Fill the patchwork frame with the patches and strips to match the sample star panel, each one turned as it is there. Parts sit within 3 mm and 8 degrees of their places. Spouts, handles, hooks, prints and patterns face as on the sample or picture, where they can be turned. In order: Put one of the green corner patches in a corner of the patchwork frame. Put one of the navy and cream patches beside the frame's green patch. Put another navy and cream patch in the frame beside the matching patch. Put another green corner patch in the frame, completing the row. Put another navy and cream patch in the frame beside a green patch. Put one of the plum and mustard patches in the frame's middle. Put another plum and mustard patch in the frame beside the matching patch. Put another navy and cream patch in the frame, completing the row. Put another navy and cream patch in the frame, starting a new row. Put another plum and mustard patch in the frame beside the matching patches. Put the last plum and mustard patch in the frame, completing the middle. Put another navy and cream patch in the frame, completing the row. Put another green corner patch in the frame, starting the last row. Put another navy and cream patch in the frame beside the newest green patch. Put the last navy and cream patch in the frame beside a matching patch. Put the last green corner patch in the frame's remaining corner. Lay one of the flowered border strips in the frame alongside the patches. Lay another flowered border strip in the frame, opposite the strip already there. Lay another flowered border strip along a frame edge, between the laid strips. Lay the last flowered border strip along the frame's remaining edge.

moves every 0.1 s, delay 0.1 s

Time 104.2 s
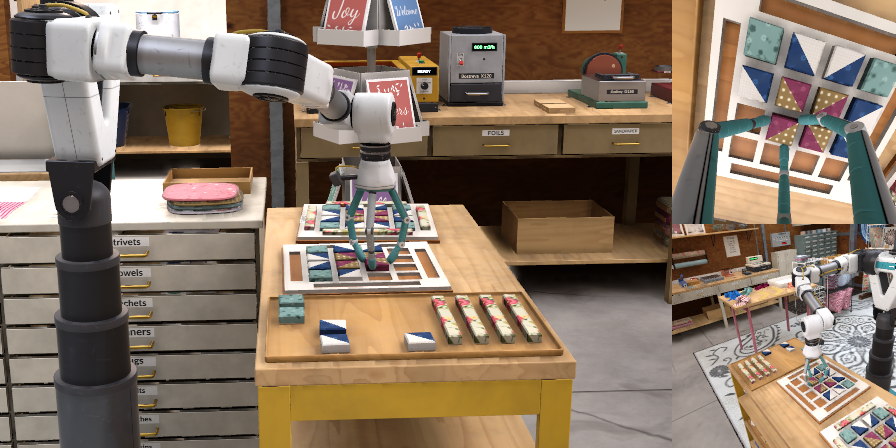C514 R520640728500600500519500598049t500470699i527516699m473516699e476537652

R499499501
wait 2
R499501501t500502499i496497499m504499499
R499502501t500501500i500500501m500500501
Rt500499500i501501500m499500500
Rt500498500i501501500m498500500
Rt500497500i502501499m498501499
R500496501
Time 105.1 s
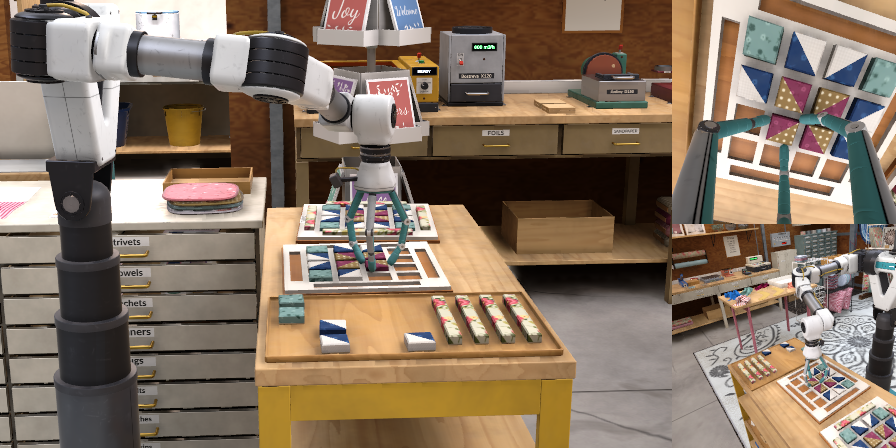C514 R520641728500600500519500598053t500468699i529517700m471517700e476538652

R500491501t500498500i501500500
R500484501i500499500
R498479500
R497476496t500497500i502501500m498501500
R496478486
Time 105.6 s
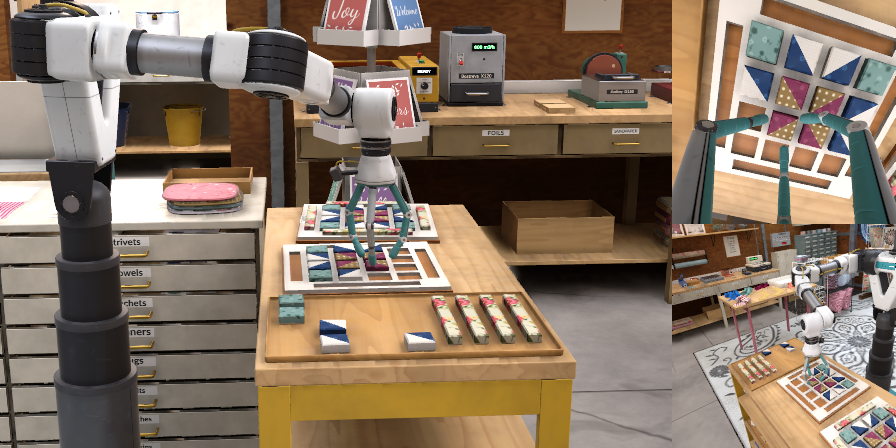C514 R520636728500600500519500598056t500466699i530517699m470518699e476535651

R494483473e494485473
R490489458t500499500
R487493447499499500500
R485496441
R485498438
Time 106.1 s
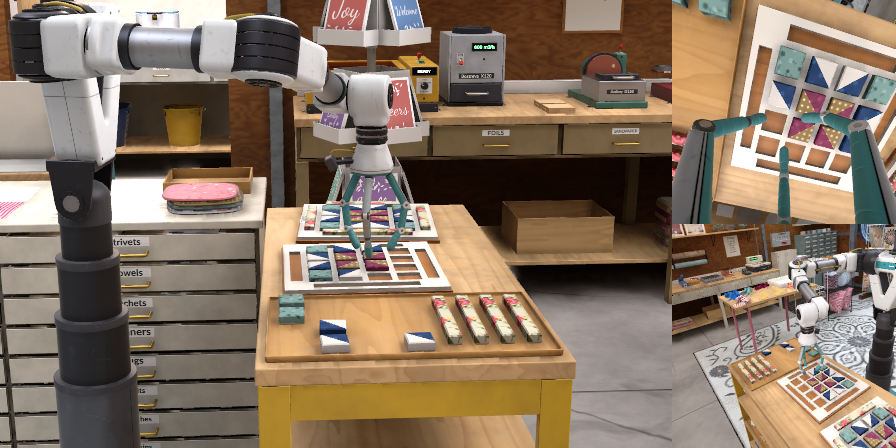C514 R517630712501600500519500598061t500463699i532518699m468518699e471529634

R485498438e474494447
R485498438500499501500e472493450
R485498438
R485499438
R485499438
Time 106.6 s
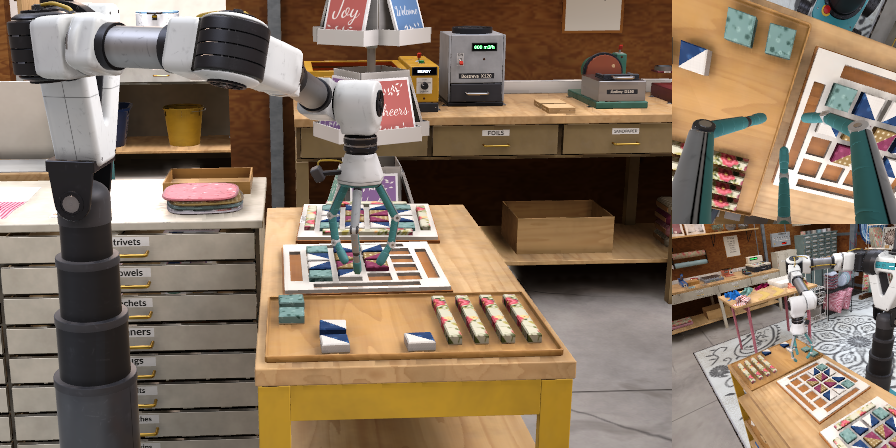C514 R511630684500600500518500598061t500463699i532518699m468518699e459527611

R485499438
R485499438e461496460
R485499438
R486499438
R485500439499499500500
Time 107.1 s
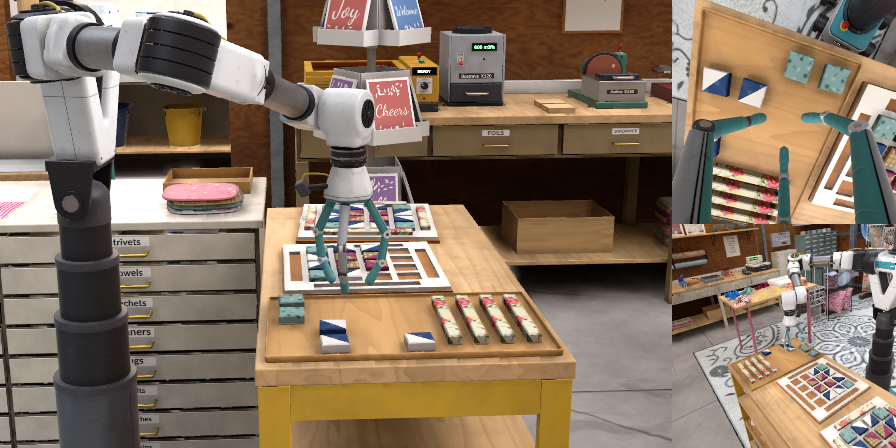C514 R505630656500600500517500598061t500463699i532518699m468518699e442527593

R485502440
R486505443
R488508453e470504482
R491510465e480502489
R495510480
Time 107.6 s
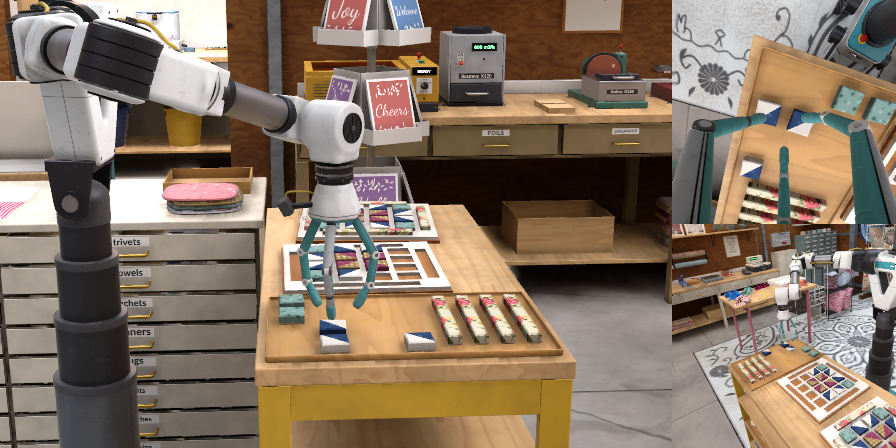C514 R500632632500600500517500599061t500463699i532518699m468518699e427528583

R498509491500500500500
R499508499
R499506501
hold
R499500501
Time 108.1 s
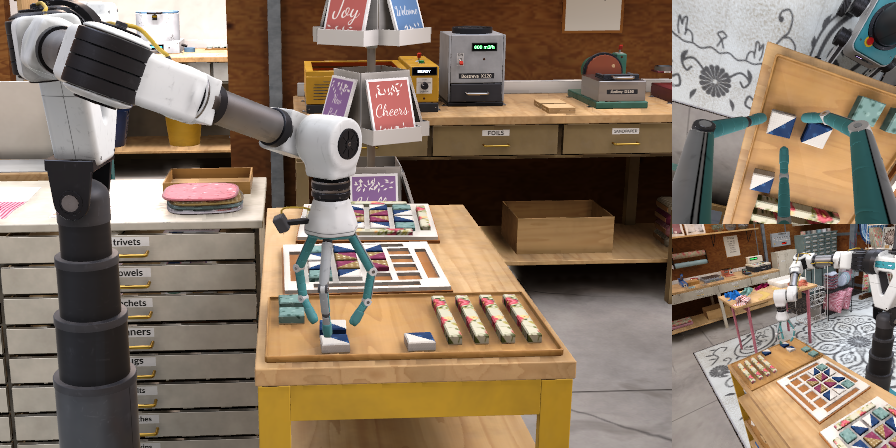C514 R499636628500600500517500599061t500463699i532518699m468518699e426529583

hold
hold
R499504501
R499509500
R499512500
R499511500
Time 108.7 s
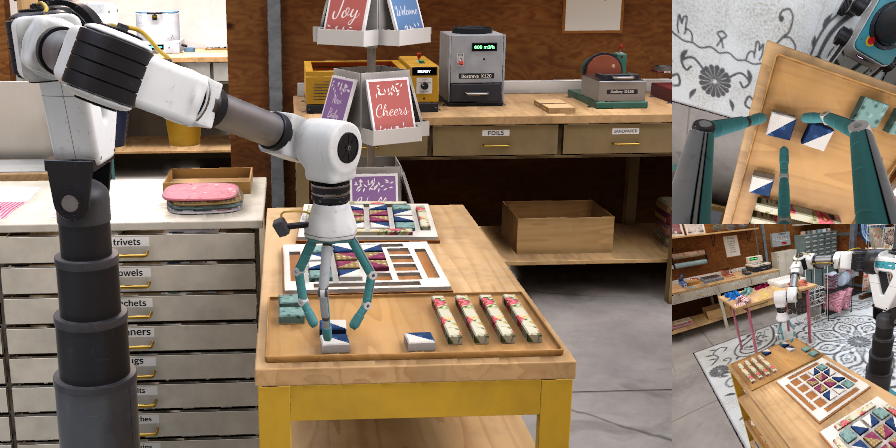C514 R499639628500600500517500599061t500463699i532518699m468518699e427530583

R499509501
R499505501t500502500i498499500m502499500
Rt500504500i496498500m504498500
R499499501t500504500
Rt500504500i496498500m503498500
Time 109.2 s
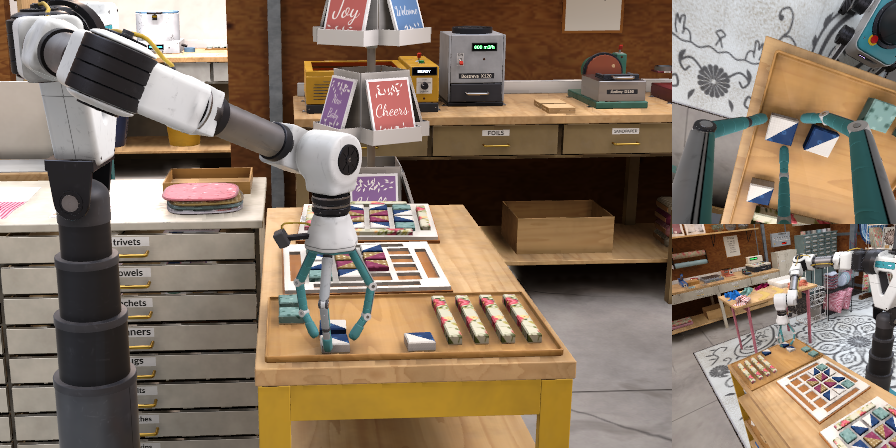C514 R499642627500600500517500599055t500466699i529517699m471517699e428531584

Rt500504500i496498500m503498500
R499498501m503498500
R499496501t500504499i494496499m507496499
R499490501
R499483501t500506499i492495498m507496498
R500476503
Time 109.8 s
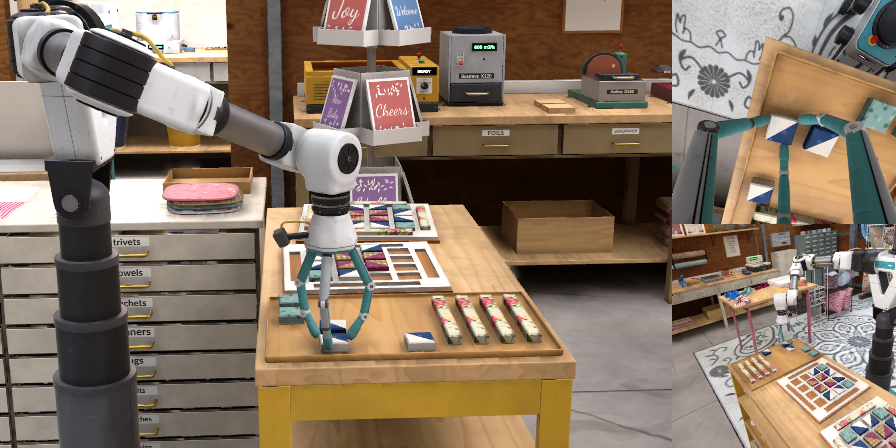C514 R499640627500600500517500599049t500469699i527516699m474515699e427531583

R500473505
R502476513t500505499
R505481523
R509488538
R512492551e534493520
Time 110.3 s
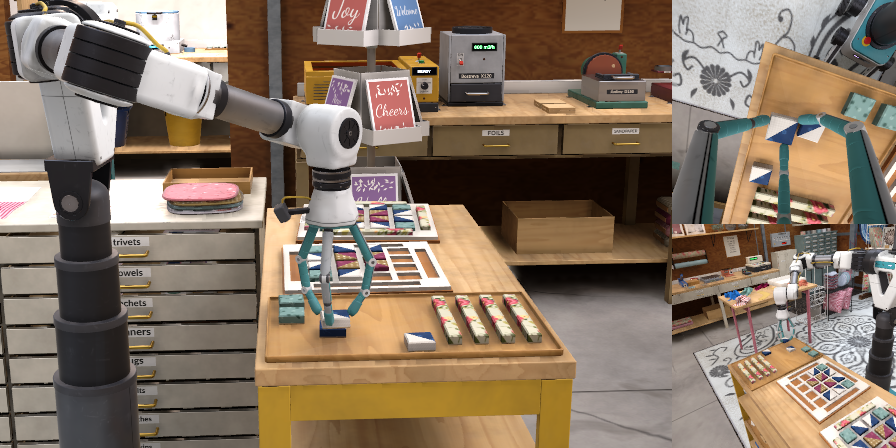C514 R500631632500600500517500599049t500469699i527516699m474515699e429528585

R514496560500501500500
R516497564
R516498566500501500500
R516499567
R516499567e541502540
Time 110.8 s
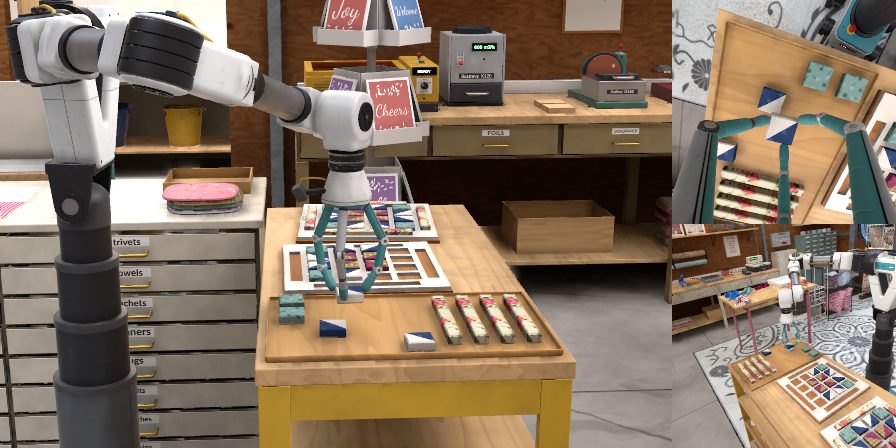C514 R507630658500600500518500598049t500469699i527516699m474515699e448527599

R516499566500501500500e540501544
R516499567e537502545
R516500567e534505546
R516500566e532505549
R516499565501501499500
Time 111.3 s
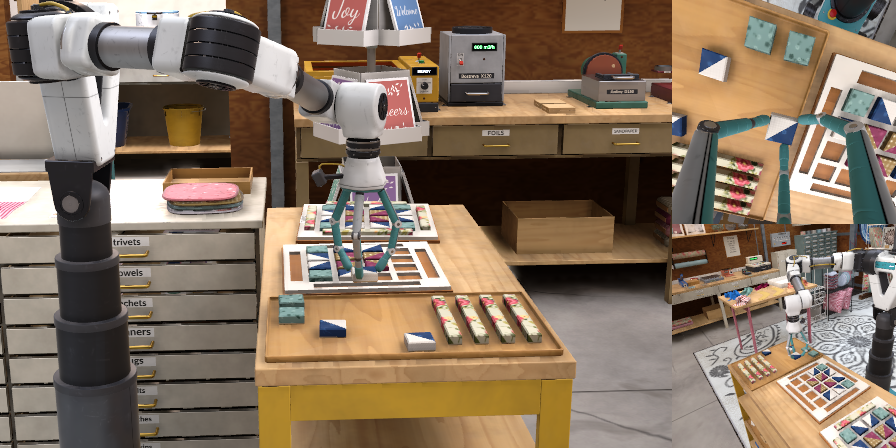C514 R514630687499600499519501598049t500469699i527516699m474515699e465528620

R515501562
R513505556
R510507544
R507508531
R503510517
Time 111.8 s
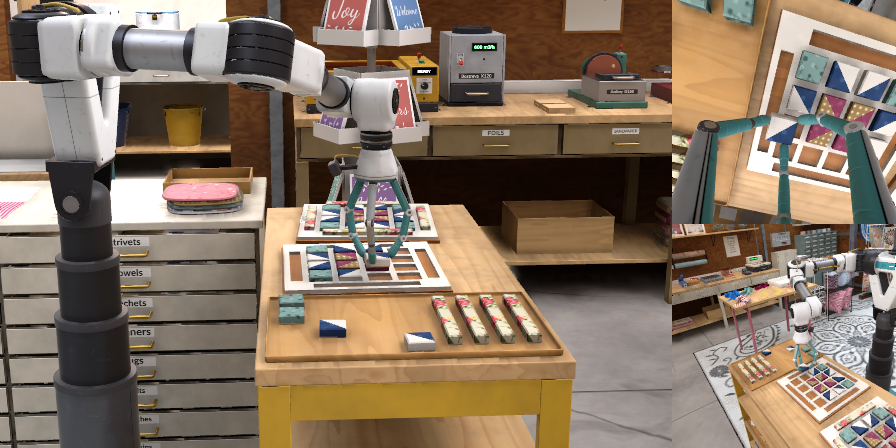C514 R520632711500600500519500598049t500469699i527516699m474515699e473532638

R501510508e503505509
R500510502
R499509501
R499507501
R499505501
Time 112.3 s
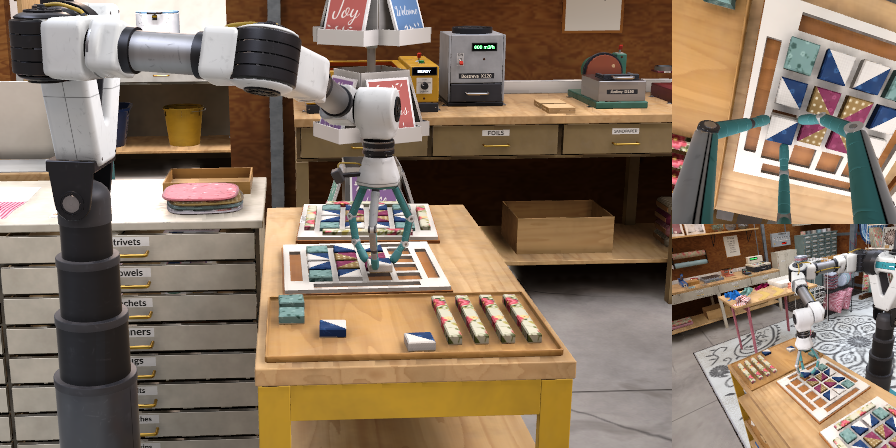C514 R521637714500600500519500598049t500469699i527516699m474515699e474534641

hold
hold
hold
R499502501499501500500
R500505501
R500506501
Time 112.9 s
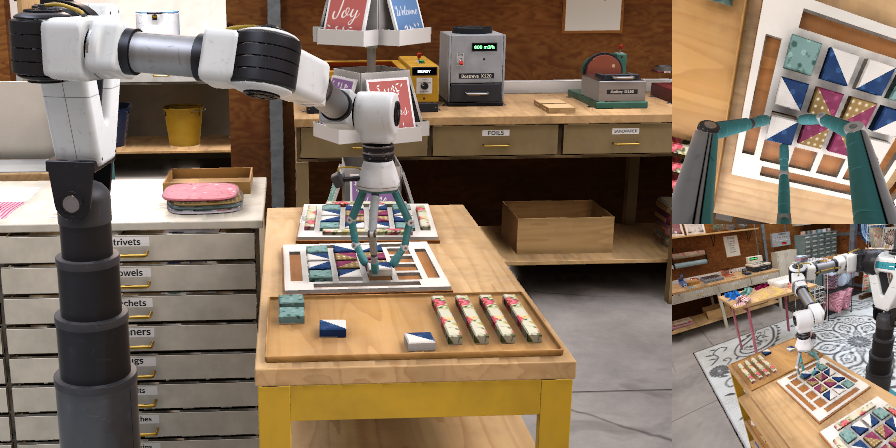C514 R521638714500600500520500598049t500469699i527516699m474515699e474535641

R500504501500501500500m507497499
hold
R498500500
R498500500
hold
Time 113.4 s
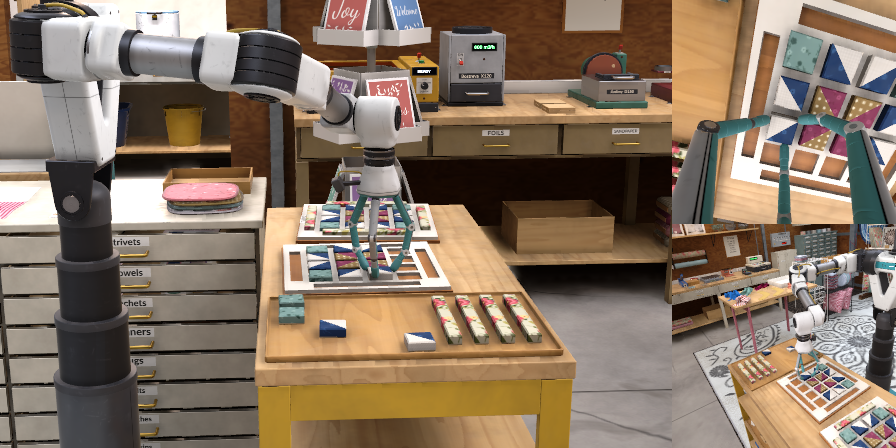C514 R521640714500600500521500598049t500469699i527516699m474516699e474536641

hold
hold
R499501501t500504500i494496499m505498499
R500502501t500501500i498499500m502499500
Rt500499500i501500500m499500500
Rt500499500i501501500m499501500
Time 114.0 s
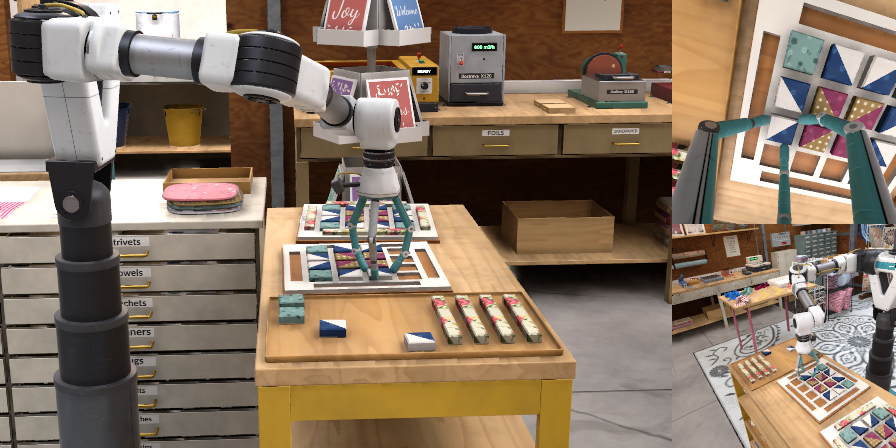C514 R521641714500600500521500598051t500468700i528516700m473516700e474536642

R499498501t500498500i501501500m498501500
R499496501i501501500
R499491501
R499485501
R498479500m499500500
R496475498t500497500i502501500m497501500
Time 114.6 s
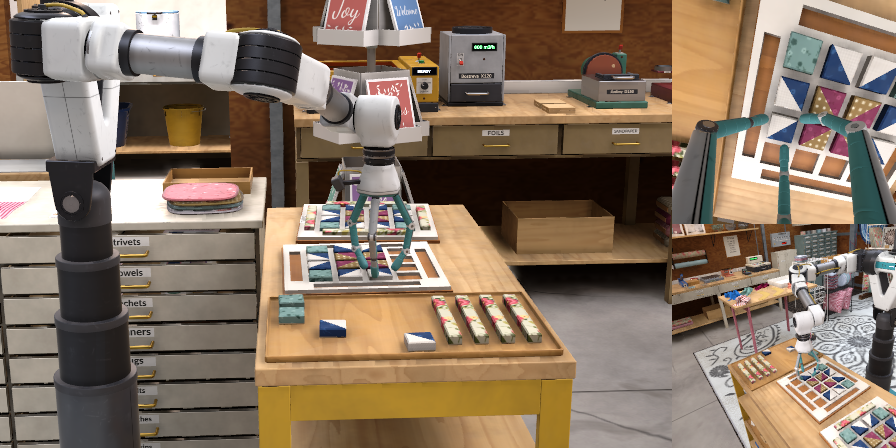C514 R521638714500600500521500598054t500466699i529517700m471517699e474534641

R490478490t500496500i503501500m496502500
R482483480e491487474
R473489467e485487462
R466492458
R462495453
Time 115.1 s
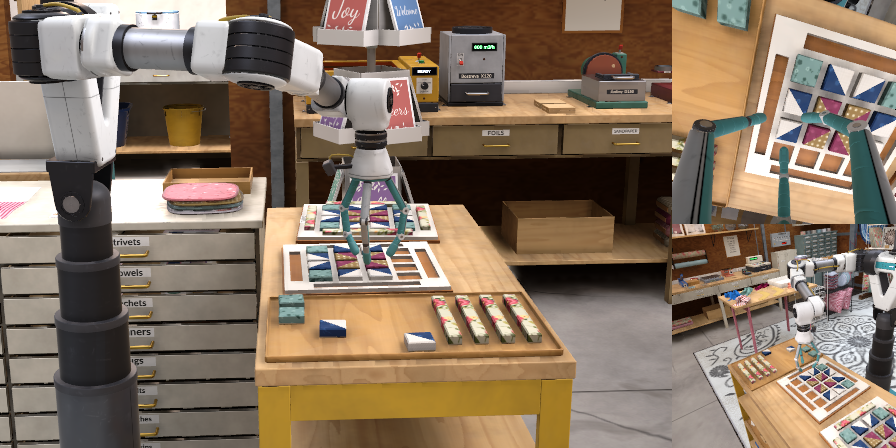C514 R514631706500600500521500598062t500463699i532518700m468519699e469528628

R460497451
R460499451
R460499452e464496451
R460499452e461496453
R460500452e459497456
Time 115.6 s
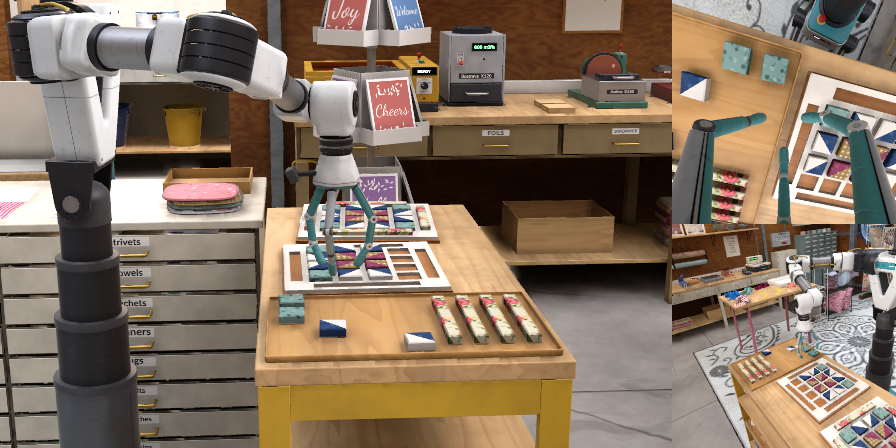C514 R498630684500600500521500598062t500463699i532518700m468519699e454527605

R461503453e456501457
R463506455e455505461
R469508463e461507469
R477509473e470506478
R486511485e483506488
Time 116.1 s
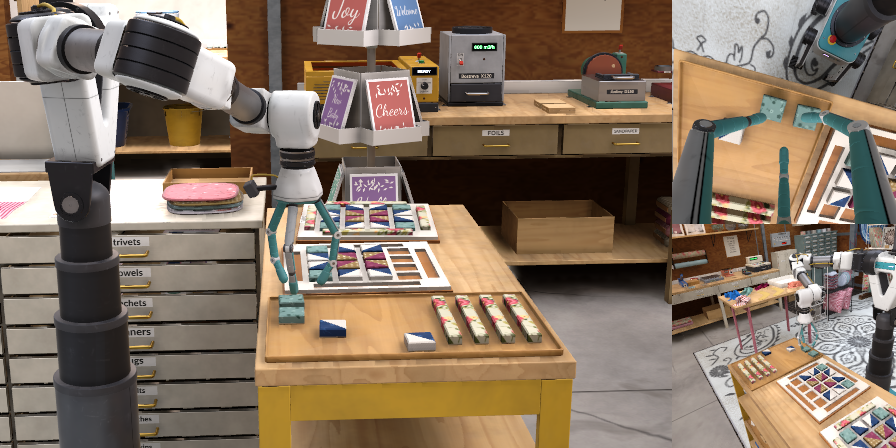C514 R483632664500600500521500598062t500463699i532518700m468519699e437528590

R494511494e493504495
R498508499e498505499
R499506501e499503499
hold
hold
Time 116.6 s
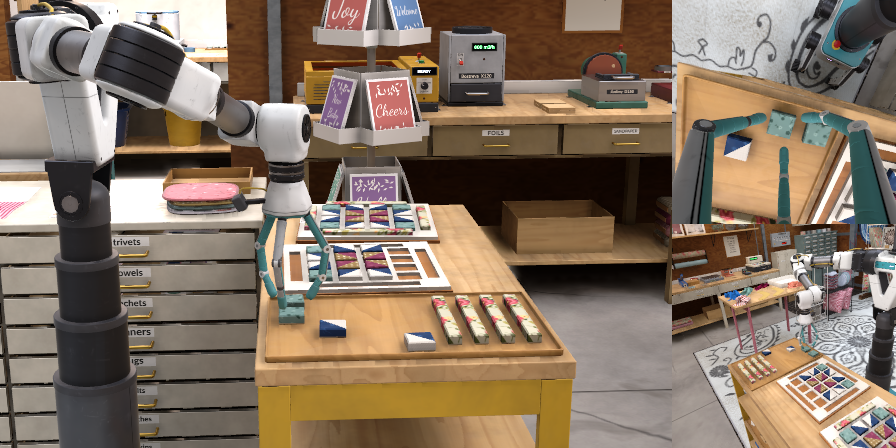C514 R480636661500600500521500598062t500463699i532518700m468519699e436530589

hold
hold
R499504501
R500510500
R500513500
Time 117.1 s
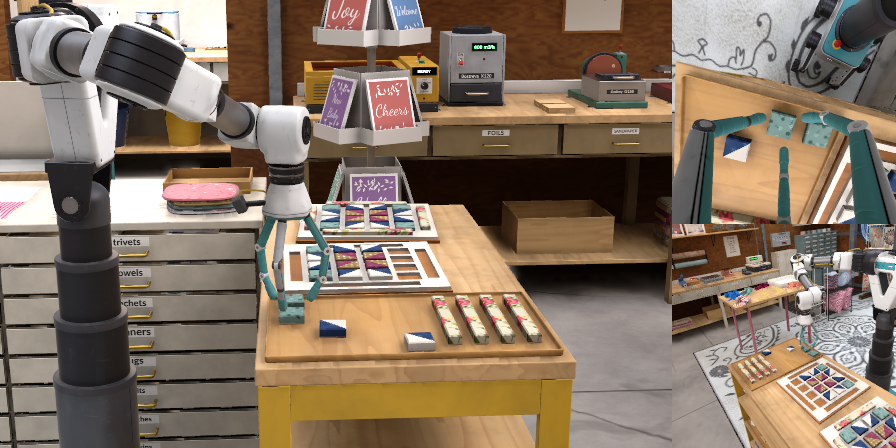C514 R481638661500600500521500598062t500463699i532518700m468519699e436531589

R500512501
R499508502
R499505501t500503500i497499500m502499500
Rt500505500i495498500m504498500
Rt500505500i495497500m504498500
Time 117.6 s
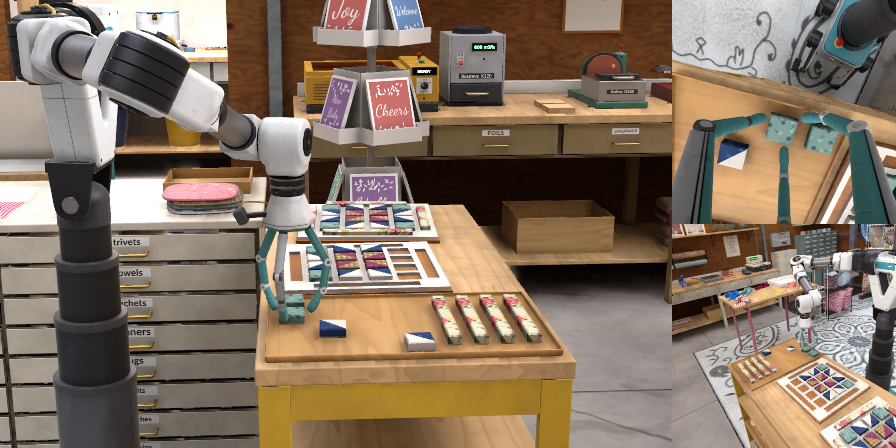C514 R481642661500600500521500598057t500466700i529517700m469518699e437533589

Rt500505500i496497500m504497500
R499498501t500504500m504497500
Rt500504499i494497499m505497499
R499496502t500505498i492495497m507496498
R499490501i492495498
R499483501m506497498
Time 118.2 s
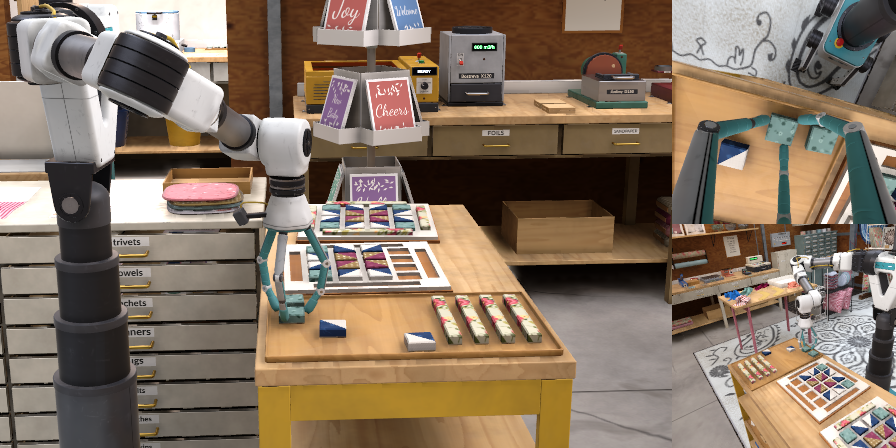C514 R481642661500600500521500598049t500469699i526515699m472515699e437532589

R500477502i493496499
R501474505
R505476512
R510481520
R517488533e528492521
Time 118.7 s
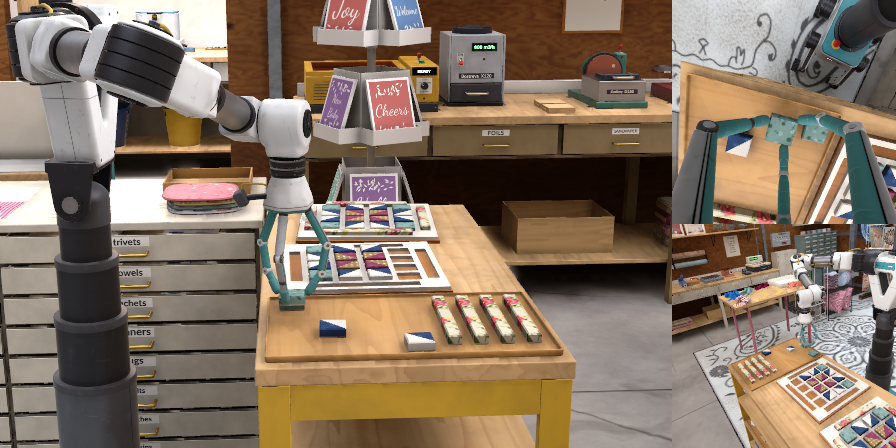C514 R482632663500600500521500598049t500469699i526515700m472516699e438528590

R523493544e539494532
R528495553e545496541
R530497558e544501544
R530498559e541502546
R530500559e538504548
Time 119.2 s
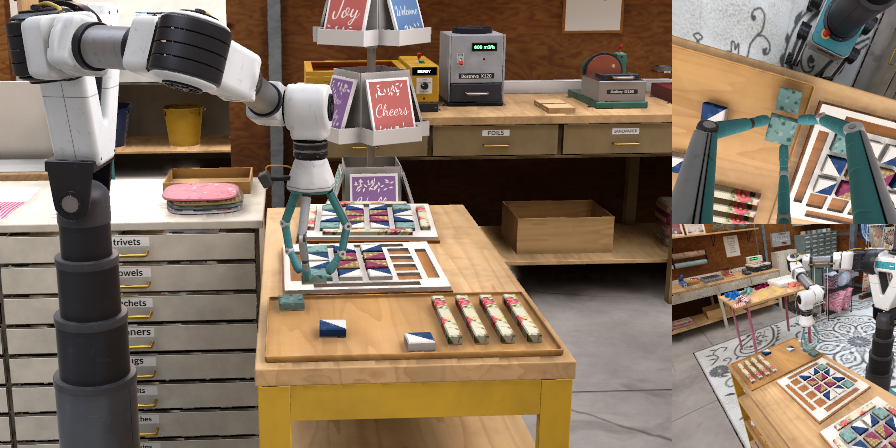C514 R493630683500600499521501598049t500469699i526515700m472516699e457527608

R530499558t500504500i493495498m507498499e535505550
R531499559e532505552
R530499559
R531498559
R530499559
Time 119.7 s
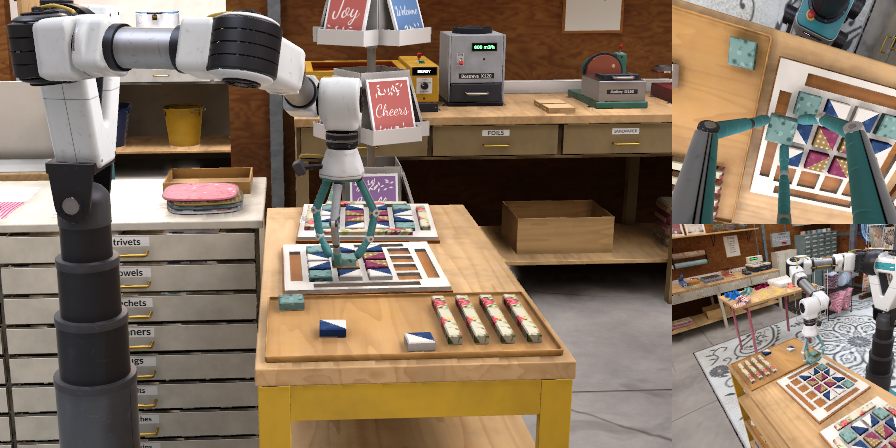C514 R506630708499600499521501598049t500469699i527515700m473516699e471529632

R530499559e519507559
R530499558
R531498558500499499500
R530500558
R530500558
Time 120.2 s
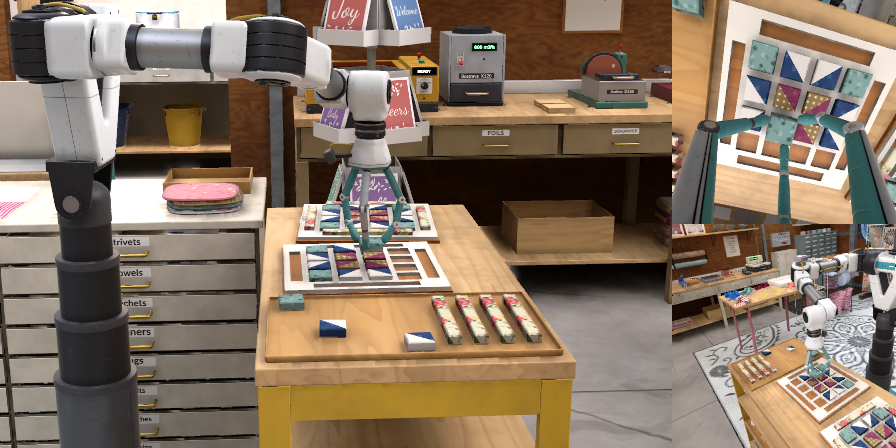C514 R520630734499600499520501598049t500469699i527515700m473516699e477533660

R529502555e500513567
R525504550e496513565
R520507539e493512554
R513509527i492497498m505497499
R507510514
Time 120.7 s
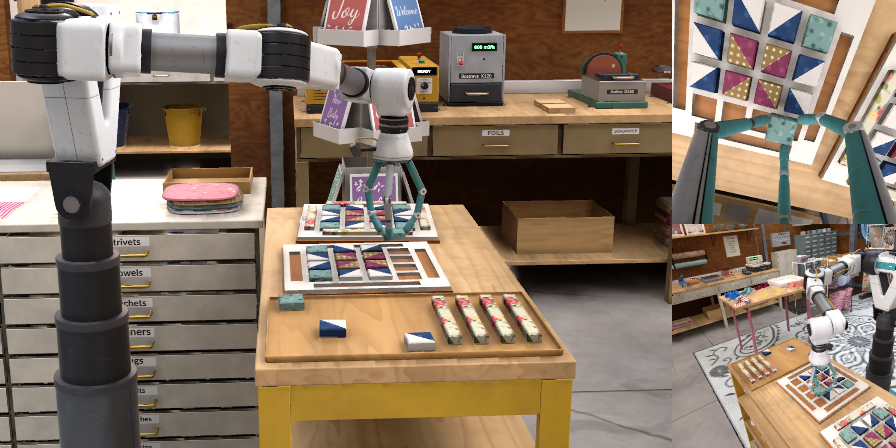C514 R531632755499600499520501598049t500469699i527515700m473516699e476538686

R503511506
R501511501
R499509501
R499506500
R499504500
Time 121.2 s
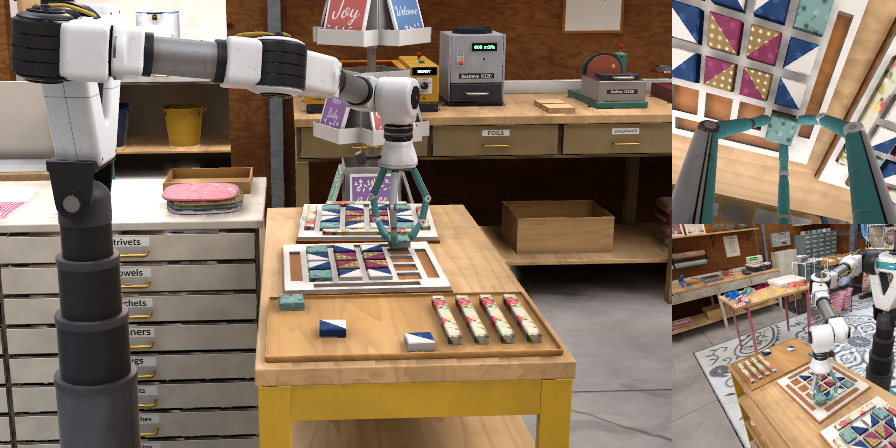C514 R532637758500600499520501598049t500469699i526516699m472516699e475542689

R499502500
hold
Ri493495498m507498499
hold
hold
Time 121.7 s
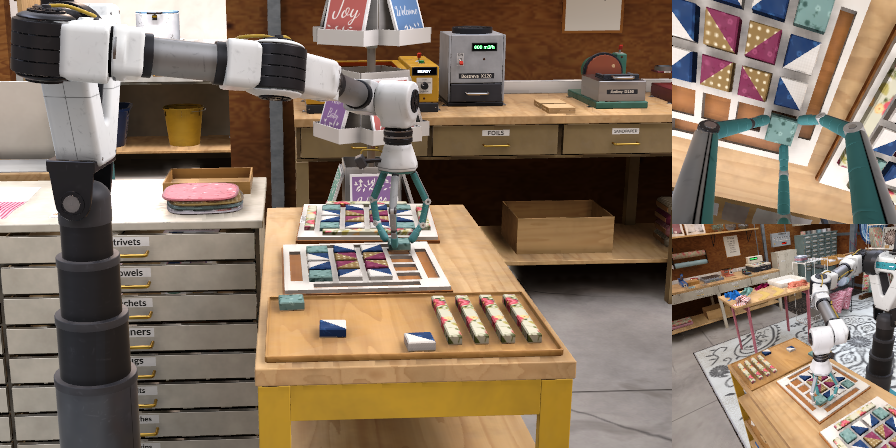C514 R532638758500600500520501598049t500469699i526515699m472516699e475542689

R498502500500499500500
R498505500500498500500
R499506501
R500504501
R499502500
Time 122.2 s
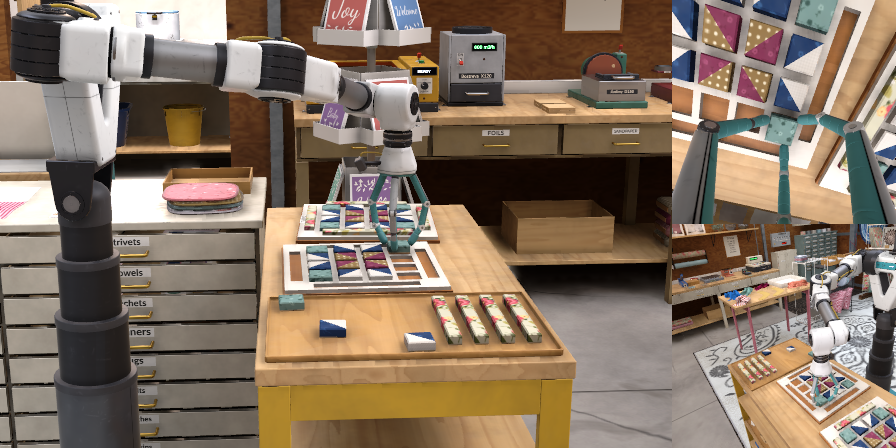C514 R532640758500600500518500598049t500469699i526515699m473516699e474544690

R498500499
hold
R499500501
R499499501
hold
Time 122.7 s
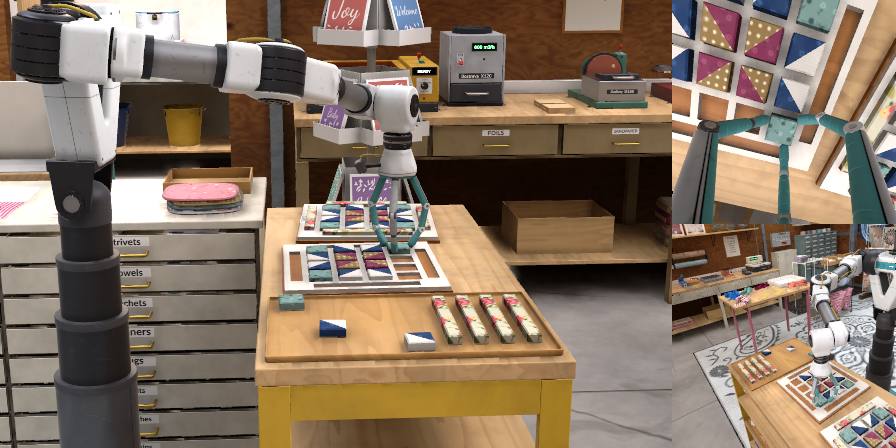C514 R532641758500600500518500598049t500469699i526515699m473516699e474544690

hold
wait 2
R499501501t500502499i496498499m503499499
R499502501t500499500i500500501m500500501
Ri501500500m499500500
Rt500498500i501501500m499501500
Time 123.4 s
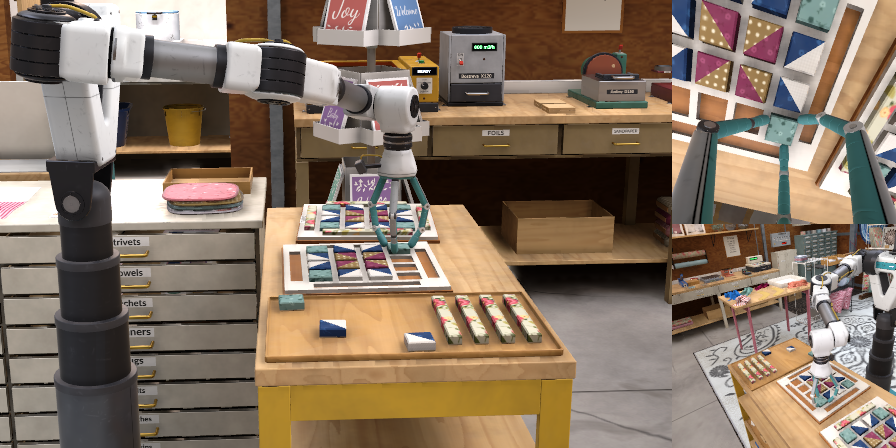C514 R532641758500600500518500598051t500468699i528516700m472516700e474544690

Rt500498500i501501499m498501499
R498497500m499501500
R498491500i502501500
R499484500
R499478499500501500500
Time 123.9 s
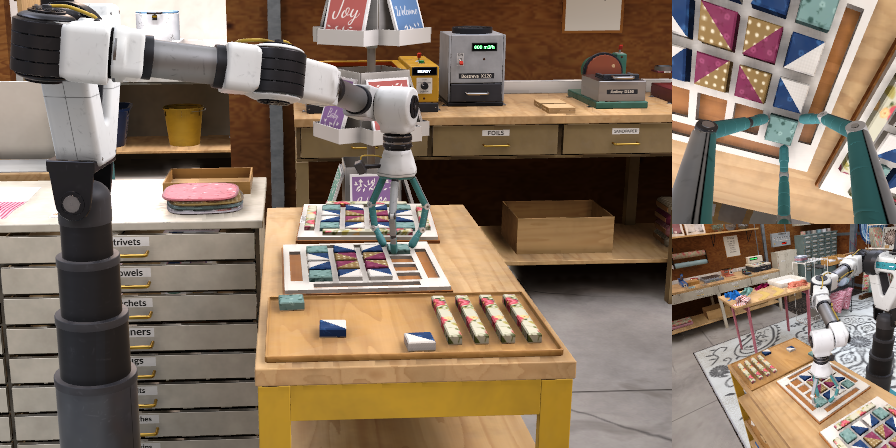C514 R532640758500600500518500598055t500466699i529517699m470517699e475543689

R499475496500503500500t500497500i503502500m498501500
R499478485500509500500m497501500e505484481
R499483472500515500500e506483469
R500488455500519500500m499501500
R499493443500520500500
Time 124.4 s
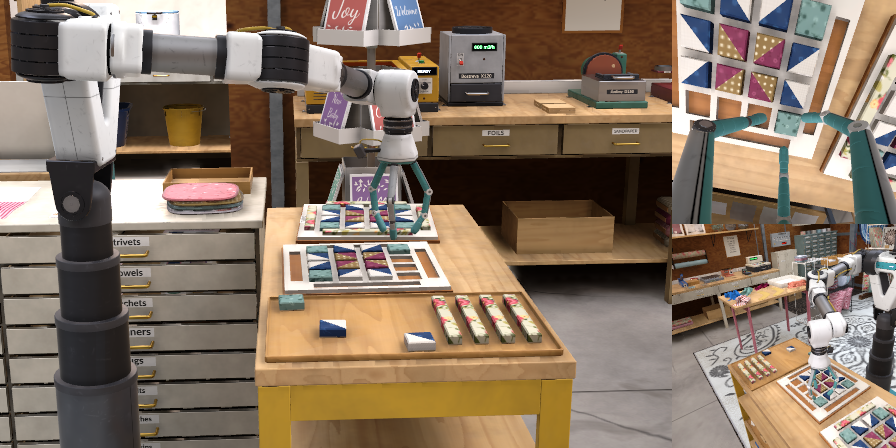C514 R532631751500600500530500595061t500463699i532519699m468518699e477536678

R499496436500521500500
R499498434500521500500e498492441
R499498434500522500500e496492445
R499498434500521501500e492493446
R499499435500521501500e490496449
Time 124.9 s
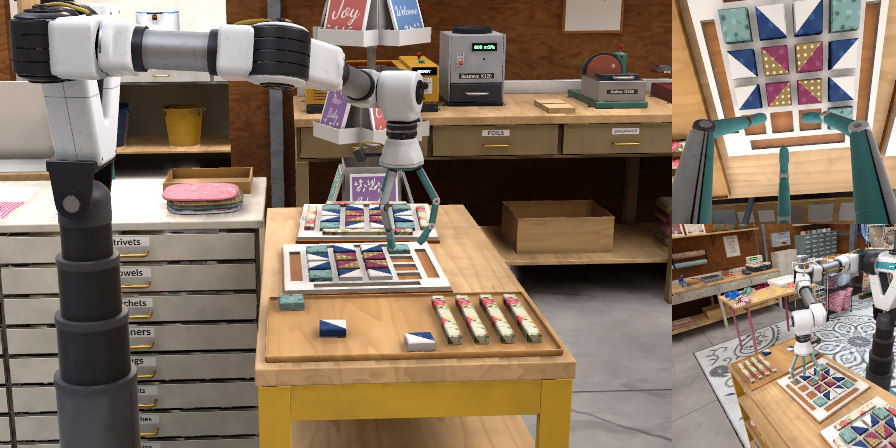C514 R533630724501600500558500581062t500463699i532519699m468519699e476532652

R500499435500521501500e487497450
R500499435500522500500e486496453
R499498435500521500500
R499498435499521500500
R499499435499521500500
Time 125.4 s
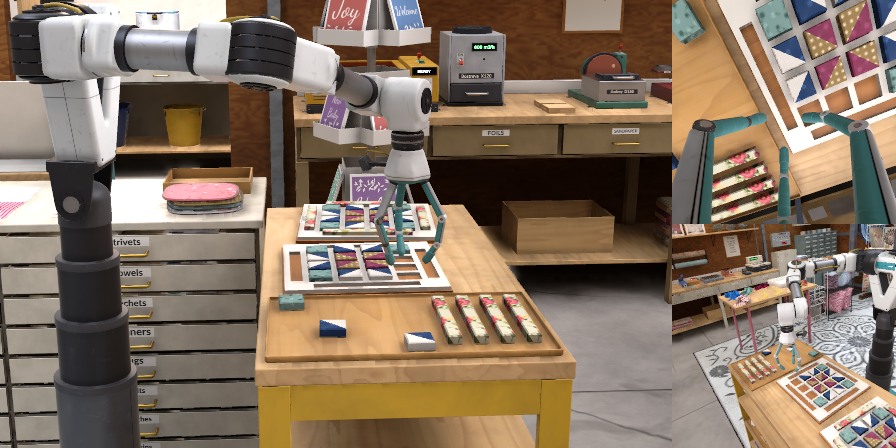C514 R534630695500600500581500558062t500463699i532519699m468519699e470530630

R500499435499521500500e480497462
R500499434500521500500
R500498435500521500500
R500499435500522500500
R500499435499522500500e480500472
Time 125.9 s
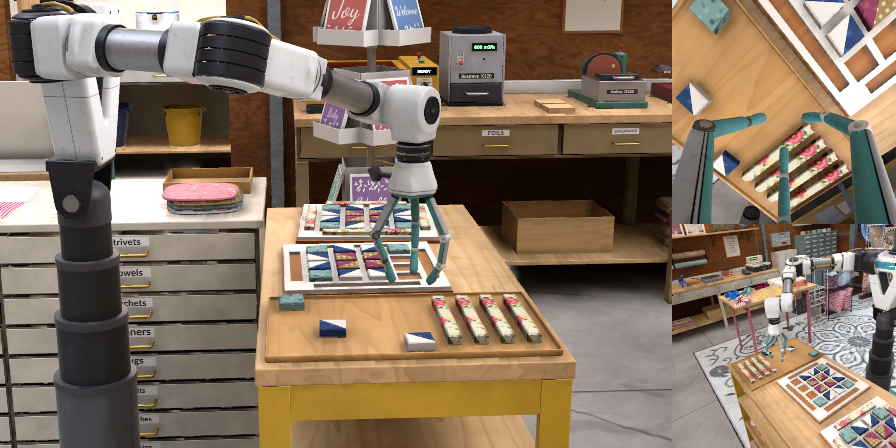C514 R534630665500600500595500530062t500463699i532519699m468519699e461530613

R499500435499521500500e480500474
R499502436499521500500e481501477
R499504439500521500500e483505480
R499508450500520500500e487505486
R499509463500518500500
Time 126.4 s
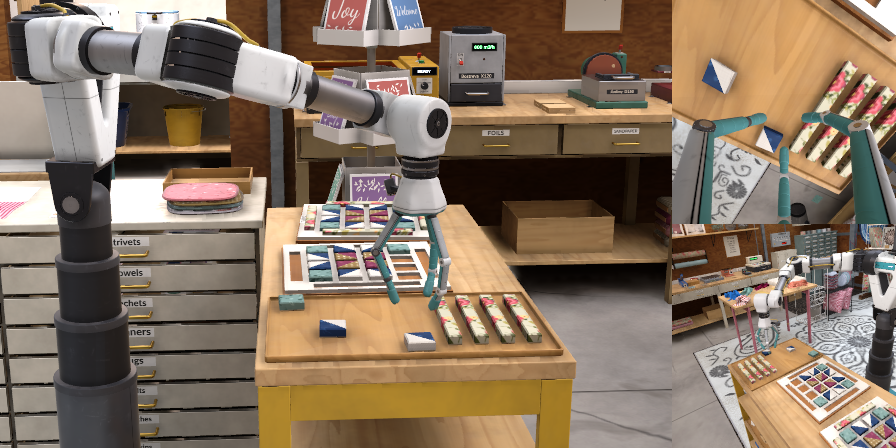C514 R535631637500600500600500498062t500463699i532519699m468519699e452530603

R499510480499512500500
R500510491499507500500
R500508499
R500505501
R499502501
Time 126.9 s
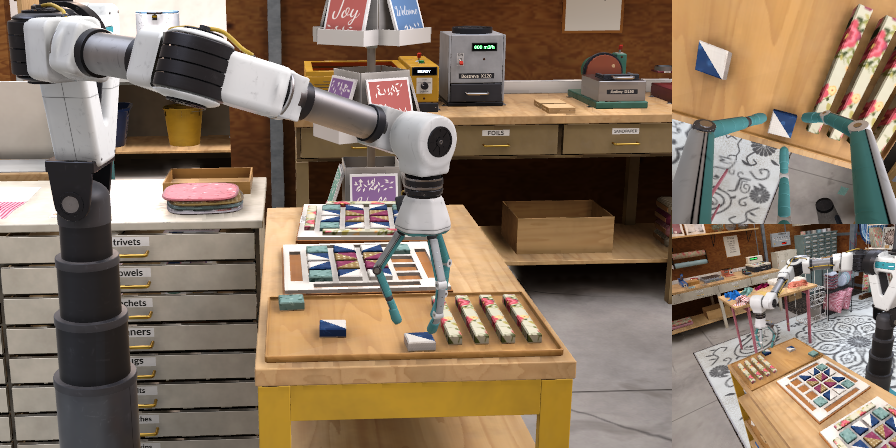C514 R535636630500600500599500483062t500463699i532519699m468519699e452532603

hold
hold
hold
R499503501
R499509501
R499512501
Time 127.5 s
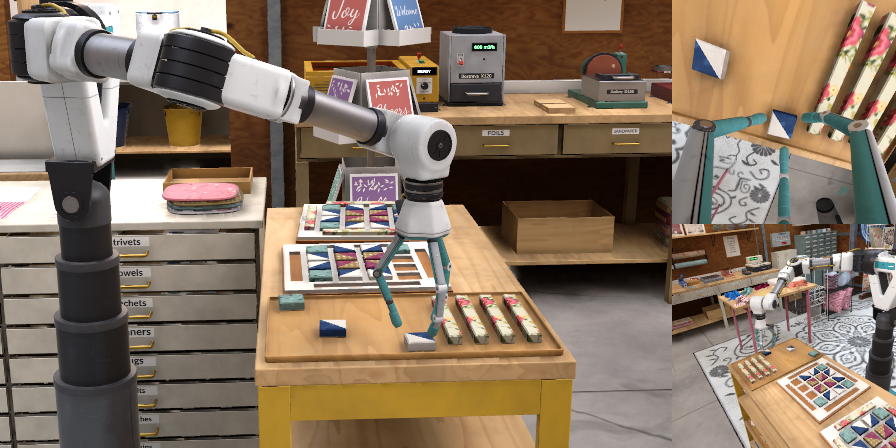C514 R535637629500600500599500483062t500463699i532519699m468519699e452533603

R499512501
R499508501
R499504501t500502500i498499500m502498500
Rt500505500i496498500m504497500
Ri496498500
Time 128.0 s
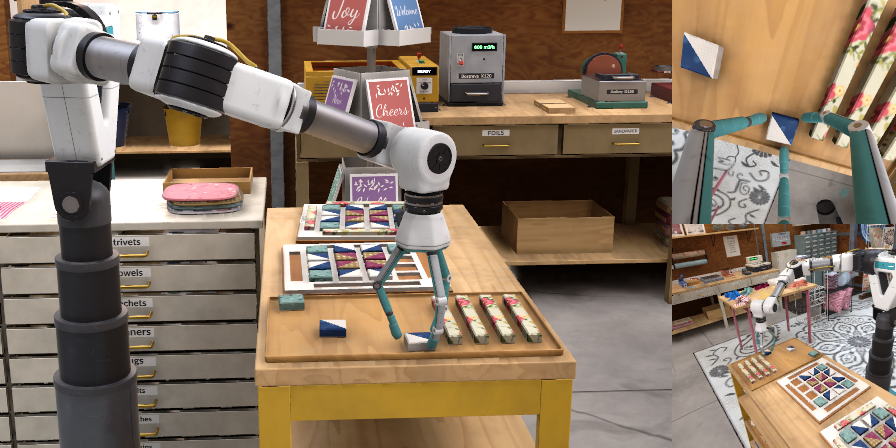C514 R535642629500600500599500483059t500464699i531518699m469518699e453535604

Rt500505500i496497500m504498500
R499498501t500500501i500499500m501500500
Rt500504499i494497499m506497499
R499496501t500505498i493496498m507496498
R499490501t500506498i492496498m508496498
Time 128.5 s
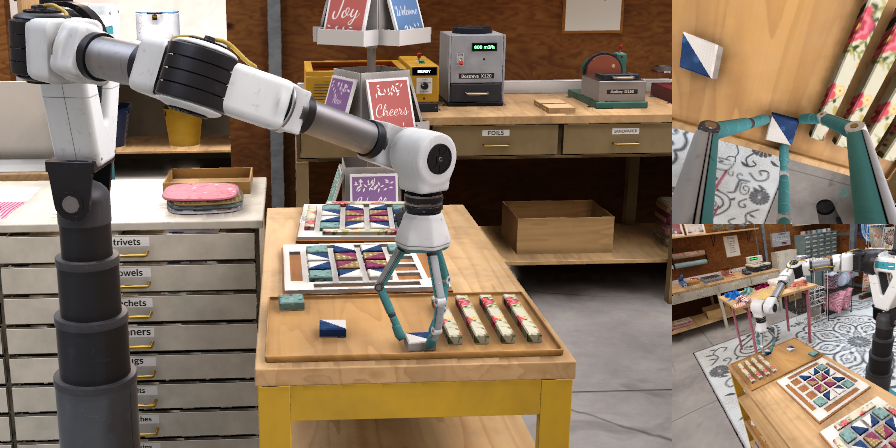C514 R535642629500600500599500483050t500469699i528516699m473515699e453535604

R499482501500499500500t500505499i492495498
R499476502500498500500
R499473505500496500500
R498477513500491500500e502490501
R499481524500485500500e505491505
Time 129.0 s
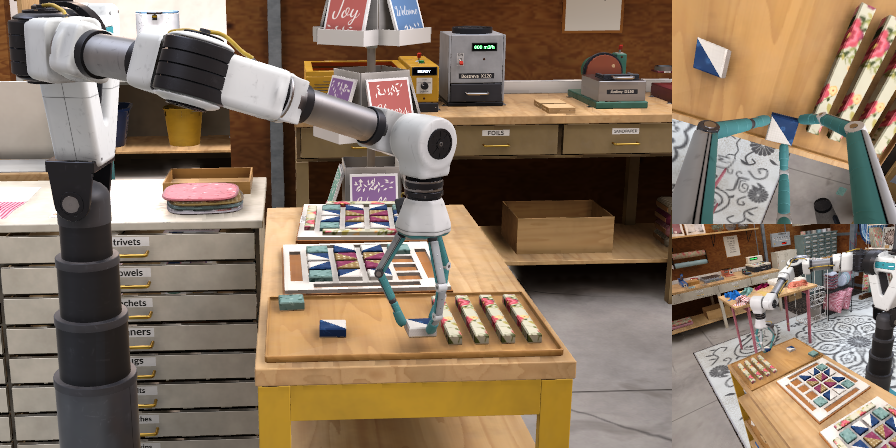C514 R535634630500600500599500487049t500470699i527516699m474515699e452531602

R499487539500480500500e510492511
R499491552500477500500
R499495562500477500500
R499498567500477500500
R498499570500477500500e522501529
